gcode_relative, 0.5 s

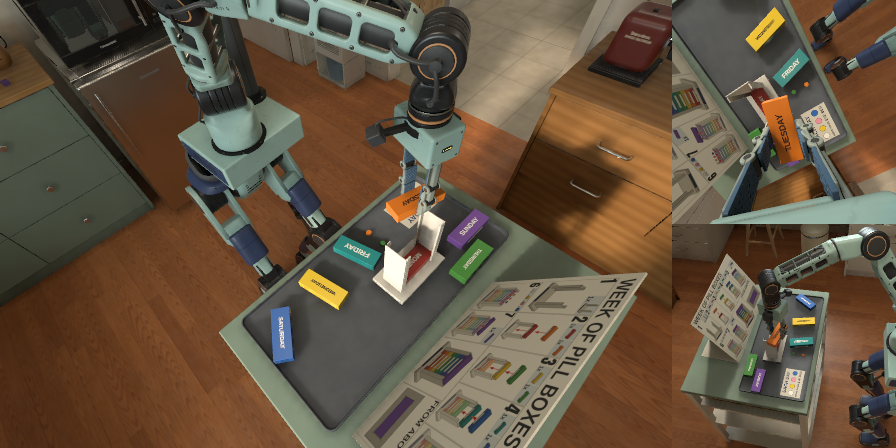R 548 58 207, 0 0 -100, -94 33 0, 39. Camera 751 -319 717, -44 37 -82, 73 68 -9

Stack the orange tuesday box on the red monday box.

G91 G1 X18.9 Y-32.3 Z-7.1 A0.0 B0.0 C14.3 S27.7
